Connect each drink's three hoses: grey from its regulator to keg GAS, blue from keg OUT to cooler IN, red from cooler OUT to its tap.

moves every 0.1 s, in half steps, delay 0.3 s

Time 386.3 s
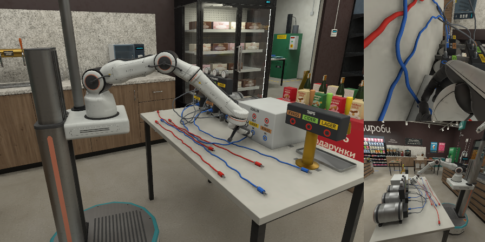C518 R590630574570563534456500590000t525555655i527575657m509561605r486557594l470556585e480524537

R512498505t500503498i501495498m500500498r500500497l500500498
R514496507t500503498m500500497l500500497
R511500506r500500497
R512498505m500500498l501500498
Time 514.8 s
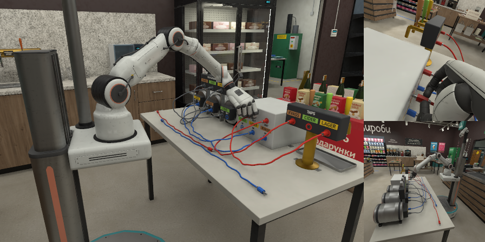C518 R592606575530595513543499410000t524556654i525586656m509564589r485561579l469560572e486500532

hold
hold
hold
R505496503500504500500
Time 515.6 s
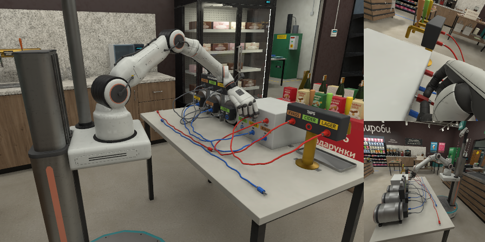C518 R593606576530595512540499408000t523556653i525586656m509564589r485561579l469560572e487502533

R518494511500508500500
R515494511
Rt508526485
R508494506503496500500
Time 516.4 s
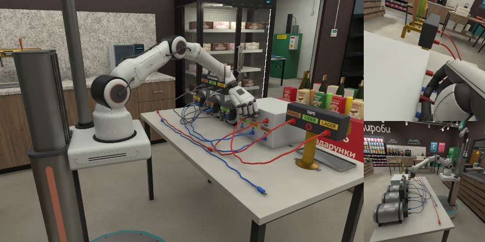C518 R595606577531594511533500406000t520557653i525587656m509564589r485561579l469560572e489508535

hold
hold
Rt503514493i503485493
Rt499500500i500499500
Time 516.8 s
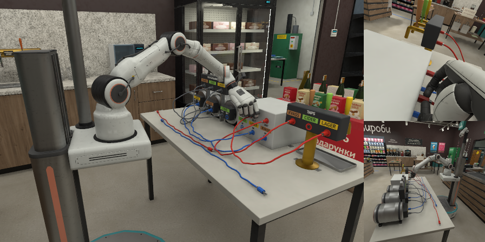C518 R594606577531594513538500408000t522557653i525586656m509564589r485561579l469560572e488504534

Rt500499500i500501500
Rt500498500i500502500
Rt501498499i500502499
Rt501497500
Rt500496500i499503500
Ri499503500
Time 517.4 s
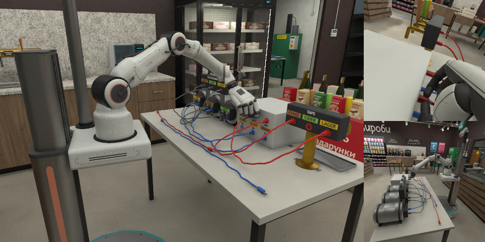C518 R594605577531594513538500408000t521555654i525589657m509564589r485561579l469560572e487504534

hold
Rt501495500i500499500m500498507r500499502l500499502
R493486495t502494501i500497500m500499508r501497509l500497508
R484464490m500499508r501498507l500498505
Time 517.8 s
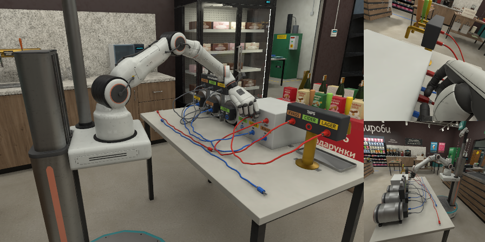C518 R594606577530594513538500408006t522551654i524592656m509564589r485561579l469560572e487504534

R467452473500502497500m499500509l501498508
R445458445502504496500t501499500m499499508r500498505l502499505
R432476424502506496500t501505500i501496500m500500507r499499507l502499506
R428490417502506496500m500500503
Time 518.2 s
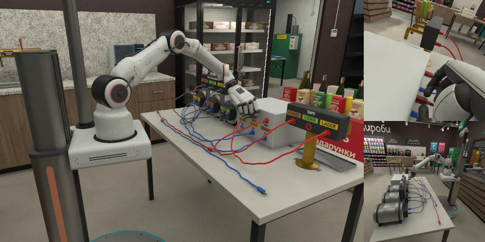C518 R592601576531594513538500408009t524545654i525590656m509563597r486558586l468557578e484497531

R427506418500506494500i500495500
R427518418499508496500t500502500i500495500
R428528419500508497500t500502500i500495500
R429534421502506496500i501495500
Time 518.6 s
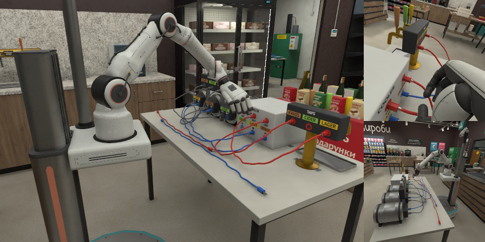C518 R578597560536592514535500406003t525549654i526586656m509562605r486557593l470556585e474480521

R429540424500506494500t500503500i501496500
R430546425499508496500t500499500i500499500
R432548427499508496500t501506497i501493497m500500499r500500499l500500498
R432550427502506496500t500501500i500499500m500500501r500500501l500499500
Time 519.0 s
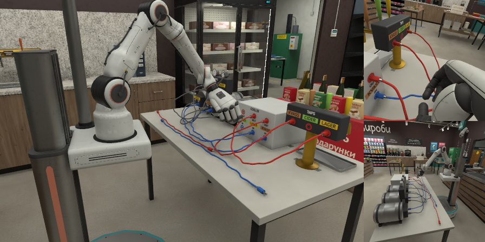C518 R563603544540590514531500405000t525551655i526581657m509562605r486557593l470556585e467473515

R435556434502506496500t500505498i501495498m500500499r500500499l500500499
R445564442502506496500t501512495i502489494m500500496r500501496l500501497
R460566460500504497500t499500501i499501501m500500501r500500501l500500501
R482558482499504498500r500500502
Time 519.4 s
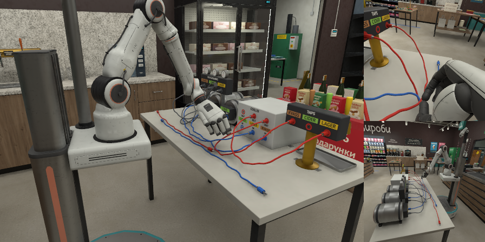C518 R548614528545588513527500404000t525555653i527578656m509561605r486557593l470555584e466472514

R495542494i499504502l501500502
Rt500498501l501500500
R499502498
R499498498
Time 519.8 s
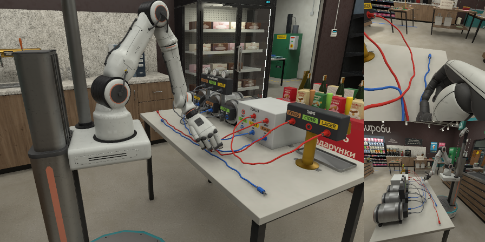C518 R541628521547587512524500403000t524556654i526578656m509561605r486557594l469555585e472478520

hold
R510506499
R525524502
R531542502
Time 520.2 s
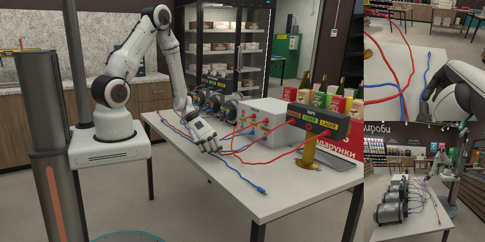C518 R541629521547587511524500403000t524554655i526579657m509562606r486557594l470556584e472479521

R525550502
R502542499
R469526495
R442510497
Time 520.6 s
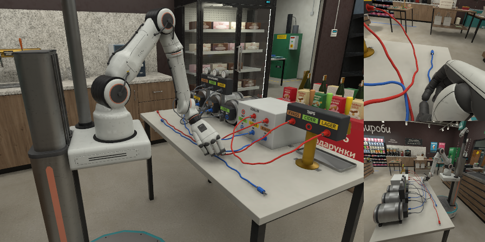C518 R546636522547588511524500403000t524554655i526579657m509562606r486557594l470556584e479486524

R429502500
R424502507
R427502513i499501501
R432502516
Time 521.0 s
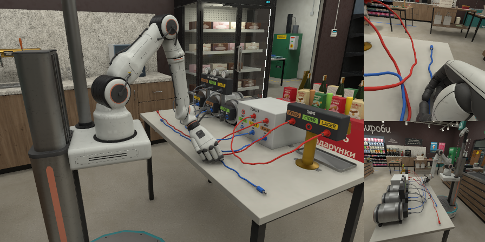C518 R539640522547587511524500403000t524554655i526578656m509562606r486557594l470556584e476487528

R442502515
R461502510i499501501
R481502503
Ri499502501
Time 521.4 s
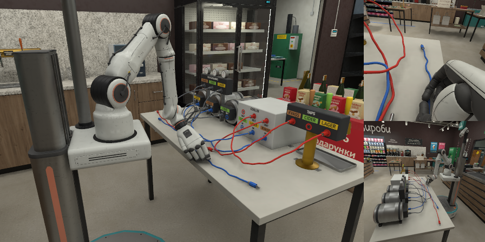C518 R526640525548587511524499403000t524554655i526578656m509562606r486557594l470556584e470486532

hold
Ri499502502
R499492498498498501500
R503474500493492504500
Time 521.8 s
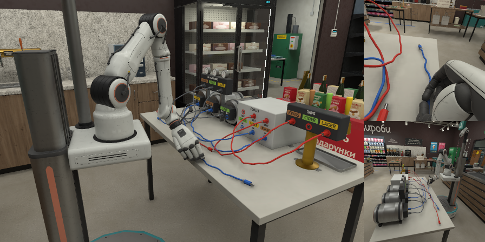C518 R521640526547587511524499403000t524554655i526579656m509562606r486557594l470556584e467486534

R507460502487484506500t500494500i499507500
R510450505481478508500t500489500i499511499
R511454506477476507500t500488500i499511498
R511464509475474508500i499506499
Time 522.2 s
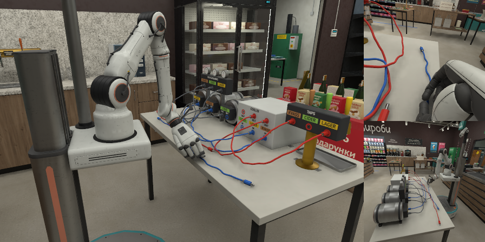C518 R521636527544589509530495405000t524553655i525581658m509562606r486557594l470556584e465482531

R508472509475474508500
R508472509475476508500
R508474509475476508500
R506474510477474507500
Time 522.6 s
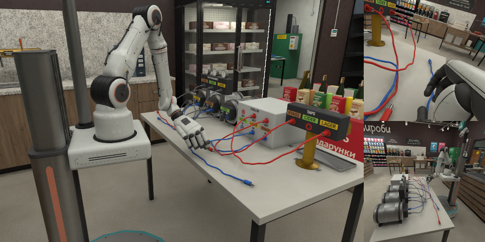C518 R523628528537593500549481415014t524541655i524592656m509562606r486557594l470556584e461477527

R505474509478474508500
R507474508477476510500
R508474509475476508500
R506474510477474507500
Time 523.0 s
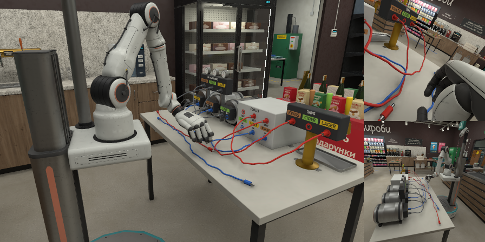C518 R524622530531594489566471431014t524541655i524592656m509562606r486557594l470556584e459475526

R505476509477474507500
R505478509477474510500
R506478510477474510500
R508480509475474508500
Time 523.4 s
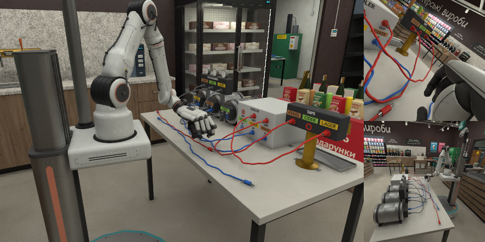C518 R526617532528593477580464451014t524541655i524592656m509562606r486557594l470556584e457473524

R505482509477476507500
R506484510478476508500
R506486510477474510500
R506490510477474510500
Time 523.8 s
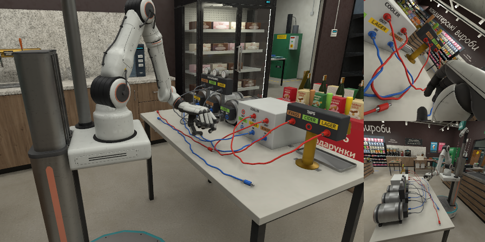C518 R527612534527590465590463475014t524541655i524592656m509562606r486557594l470556584e455472522

R508492512478474508500
R508496512478474508500
R508500512477474510500
R509506513477476510500
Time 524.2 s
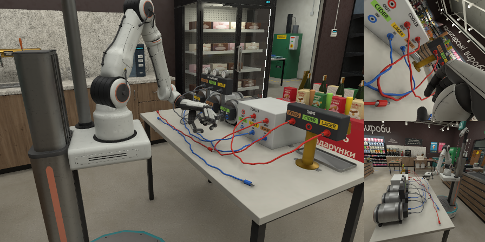C518 R529610536528585456594467497014t524541655i524592656m509562606r486557594l470556584e455471522

R510510515478476508500
R509516513478474508500
R509520513478474508500
R510522515478474508500
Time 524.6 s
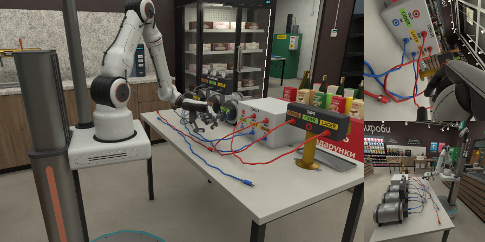C518 R531611539532577445595477523014t524541655i524592656m509562606r486557594l470556584e456473524

R506530513478474508500
R504544507479474510500
R500548503481478508500
R499544498487484506500
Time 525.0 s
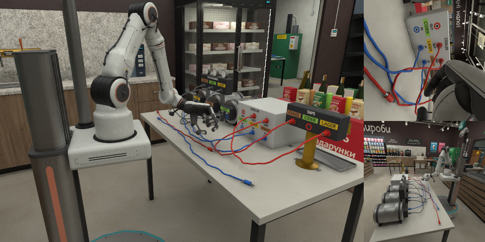C518 R534616542539568438589490545014t524541655i524592656m509562606r486557594l470556584e459477528

R499528498493490504500
R497512497
hold
R499498498
